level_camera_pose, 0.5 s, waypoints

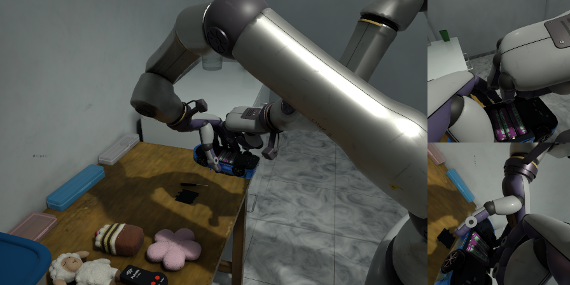R 61 417 763, 1 86 51, -84 -27 47, 0, tips 23 48 88, 22 52 137, 6 36 99, -11 30 88. L 25 441 752, 43 89 -17, -38 1 -92, 66, tips 15 -6 137, 26 -88 138, 5 -88 138, -15 -88 134. Camera 612, 0 47 88, 100 0 0
R515604441501586551416473547000t500500500i500500500m500500500r500500500 L506610438543589483462501408066t500500500i500500500m500500500r500500500

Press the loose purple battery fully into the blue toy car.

R515606440500586551416473547000i500499500 L506610438544588483462501407051t506466496i499516498m500509498r500503500
